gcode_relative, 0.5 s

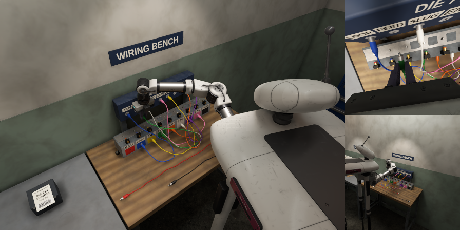R 719 367 1076, 16 6 -99, 38 -93 0, 13. Base. Camera -212 439 1872, 73 -19 -65, -26 -97 -1

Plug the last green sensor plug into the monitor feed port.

G91 G1 X22.3 Y8.8 Z-2.8 A0.0 B0.0 C0.0 S0.4
